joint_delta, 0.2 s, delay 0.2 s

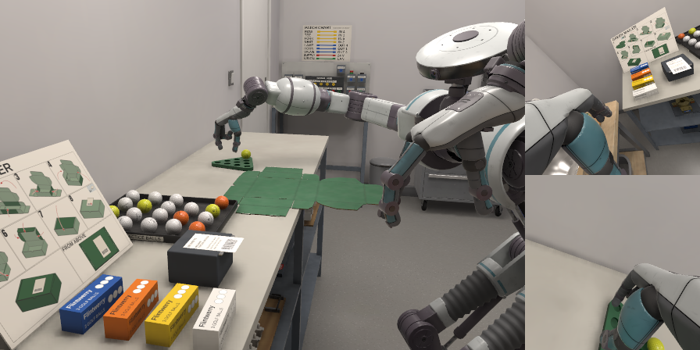R joints 119 88 -74 99 61 -76 55, 683 -707 98, 1 0 -100, 73 -68 0, 30, tips 21 23 153, 22 93 155, 9 54 93. L joints 34 80 47 121 87 -100 24, 518 521 278, 0 0 -100, -100 0 0, 119, tips 21 14 152, 30 -130 154, 6 -130 154. Torso joints 289. Base. Camera 862 1070 494, -17 -95 -28, -98 17 1

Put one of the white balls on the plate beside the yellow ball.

R568403437505470436593501t500500500m500500500 L501500501500501500500500 B500500500
